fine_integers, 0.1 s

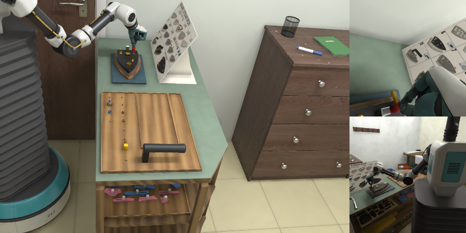R 597 -282 99, 0 0 -100, 100 9 0, 0, tips 14 42 124, 18 51 125, 7 43 72, -10 40 63, -21 39 57. Base. Camera -718 -1360 979, 68 40 -61, 59 -80 13
59666,-28206,9912,21155,23167,23,0,1426,4179,12429,1764,5077,12548,652,4347,7158,-954,4031,6331,-2057,3887,5731,0,0,0

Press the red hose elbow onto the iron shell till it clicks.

59667,-28211,9877,21155,23166,23,0,1529,4526,12310,1808,4710,12418,652,4347,6858,-957,4036,6113,-2057,3887,5431,-5,-4,1
